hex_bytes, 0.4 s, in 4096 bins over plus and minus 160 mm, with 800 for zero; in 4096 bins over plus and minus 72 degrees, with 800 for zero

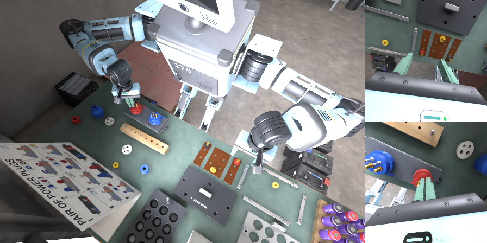R -226 671 516, 0 100 0, -99 0 -10, 3. L 236 580 219, -1 100 1, -86 -1 51, 68. Base. Camera 754, 3 85 53, 100 -3 0

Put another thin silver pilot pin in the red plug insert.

80080183A800800800FFB800800800800800800620800800800
